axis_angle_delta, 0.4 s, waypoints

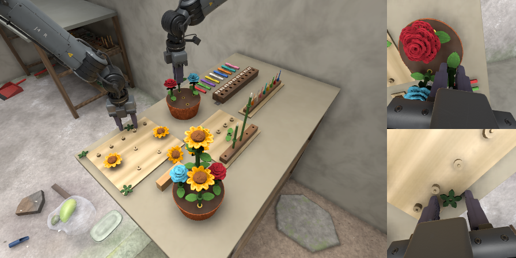R 72 -209 22, 0 1 -100, -12 -99 -1, 46. L -6 26 138, 0 0 -100, -100 -7 0, 17. Base. Camera 723 -150 601, -67 22 -71, 32 95 -2

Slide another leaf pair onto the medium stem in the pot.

right position: 0.0 0.0 -0.2
left position: 0.0 0.0 -1.0; rotation: -0.98 0.17 0.11 0.1; gripper: 1.2
base: 0.0 0.0 0.0
